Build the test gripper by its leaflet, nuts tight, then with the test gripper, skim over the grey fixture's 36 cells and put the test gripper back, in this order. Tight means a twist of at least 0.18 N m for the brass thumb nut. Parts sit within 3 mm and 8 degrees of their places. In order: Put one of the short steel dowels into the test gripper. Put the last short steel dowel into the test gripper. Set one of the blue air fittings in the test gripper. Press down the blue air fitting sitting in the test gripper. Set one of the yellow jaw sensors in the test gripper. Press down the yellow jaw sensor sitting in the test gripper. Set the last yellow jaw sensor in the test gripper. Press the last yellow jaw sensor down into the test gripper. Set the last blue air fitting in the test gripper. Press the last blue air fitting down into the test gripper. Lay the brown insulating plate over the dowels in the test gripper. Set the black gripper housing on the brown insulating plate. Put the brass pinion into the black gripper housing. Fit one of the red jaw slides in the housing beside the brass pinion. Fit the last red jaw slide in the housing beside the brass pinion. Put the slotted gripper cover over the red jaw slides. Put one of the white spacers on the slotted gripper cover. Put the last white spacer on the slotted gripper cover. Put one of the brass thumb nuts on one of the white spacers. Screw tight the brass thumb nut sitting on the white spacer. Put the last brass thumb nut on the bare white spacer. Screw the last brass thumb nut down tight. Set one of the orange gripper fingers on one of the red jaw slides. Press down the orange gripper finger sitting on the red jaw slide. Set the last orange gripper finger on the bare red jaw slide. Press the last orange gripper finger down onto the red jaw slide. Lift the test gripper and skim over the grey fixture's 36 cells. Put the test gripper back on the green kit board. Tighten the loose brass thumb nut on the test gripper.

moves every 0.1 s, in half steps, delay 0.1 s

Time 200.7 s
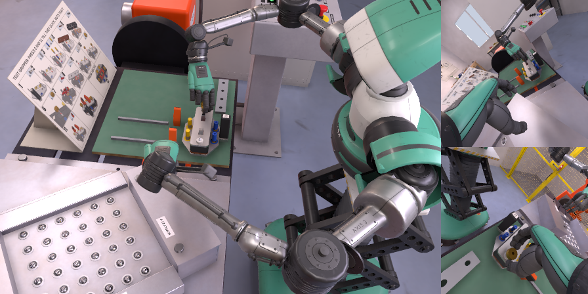C547 R506716497500600499546500411031t515524624i523570625m506570625r490540566l478539559e565657547 L485694410499598520502520402067t515494625i524412626m506412625r490460566l479461559e553659333

R501498499501400499500t500505500i500496500m501495500
R501498499501424499500
R501500501503454500500t500505500m500495500
Rt500499500i500496500m500495500
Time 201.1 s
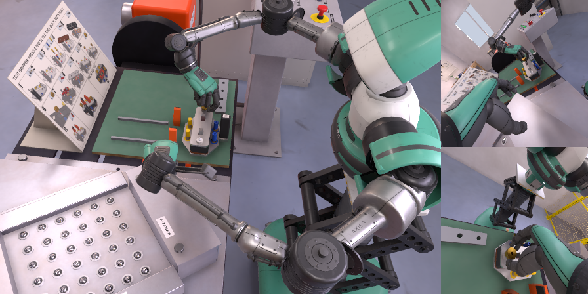C547 R506716497500600499591500458024t515527625i523566625m507565625r490540566l478539559e556657537 L485694410499598520502520402067t515494625i524412626m506412625r490460566l479461559e553659333

R503500500501514499500m500495500
R503500500501542499500i500496500m500495500e517496520
R500500500500572500500i500496500m500495500
R499498501500598500500i500496500m500495500
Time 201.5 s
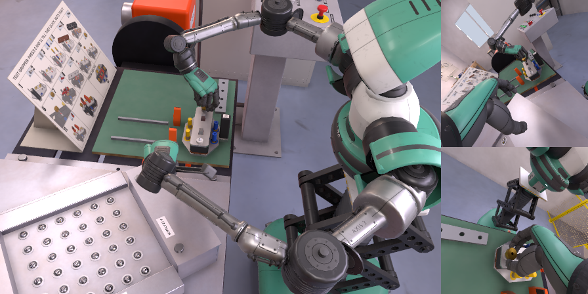C547 R506716497500600500583500444021t515525625i523562625m507560625r490540566l478539559e559657541 L485694410499598520502520402067t515494625i524412626m506412625r490460566l479461559e553659333

R500498503500614500500i500498500m500499500e575500564
R499498504500618500500t501508498m499498498r500500499
R499498504500620500500t502514497i499497499m499495497r500500497l501500498
R499500504499620501500t503517496i499495498m499491496e592496550
